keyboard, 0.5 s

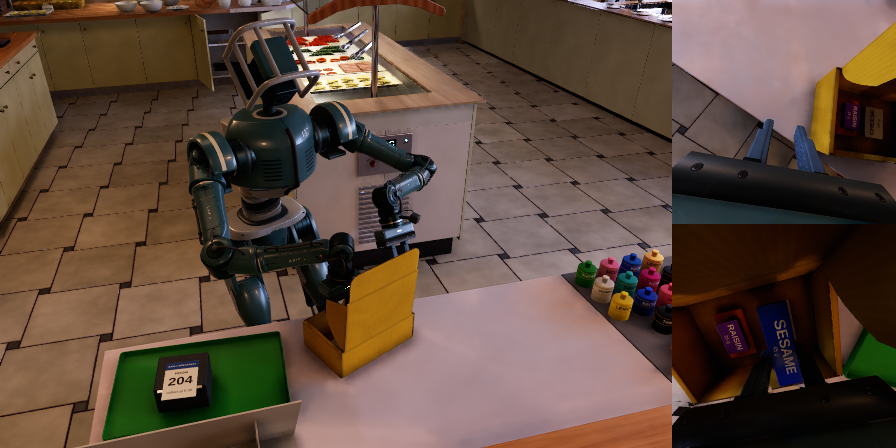R -3 930 1131, -2 100 0, -79 -2 -61, 35. L 176 910 1320, 24 86 -45, -81 -7 -58, 30. Base. Camera 1790, -1 50 87, 100 2 0

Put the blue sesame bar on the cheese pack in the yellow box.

R> d10 f63 s6 x2
